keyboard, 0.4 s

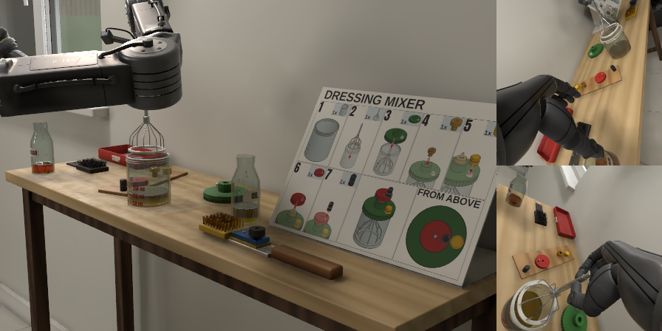R -213 153 1429, 0 100 7, -4 -7 100, 0, tips 15 29 90, 16 45 92, 5 38 53, -9 35 47, -18 35 43. L -528 181 1642, 9 100 -1, -99 9 5, 77, tips 13 5 104, 18 -84 106, 3 -84 105, -11 -84 102, -23 -81 89. Base. Camera 394, 0 21 98, 100 -1 0

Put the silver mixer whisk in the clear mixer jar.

R> f55
